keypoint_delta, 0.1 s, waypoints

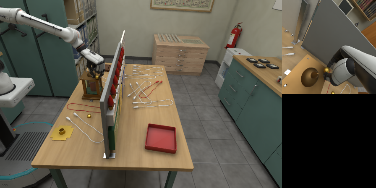R -273 557 996, -3 100 -9, 100 3 1, 10, tips 22 45 176, 22 88 177, 9 64 89, -14 60 80, -31 59 73. Base. Camera 753, 3 57 82, 100 -6 0

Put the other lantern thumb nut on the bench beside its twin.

R500485500509500500489500500t500511498i501490498m500500500r499501499l501500500 B500501500
